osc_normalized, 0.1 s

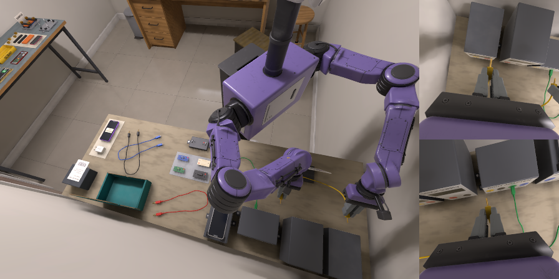R 377 -200 995, 25 -34 -91, -81 -59 0, 12. L 571 -82 1056, 25 -34 -91, -81 -59 0, 12. Base. Camera 362 -467 1851, -41 20 -89, 62 78 -10

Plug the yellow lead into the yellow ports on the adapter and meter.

[0.013, 0.009, -0.003, 0.000, 0.001, 0.013, 1.00, 0.011, 0.014, 0.003, 0.000, 0.001, 0.006, 1.00, -0.012, 0.000, -0.012]
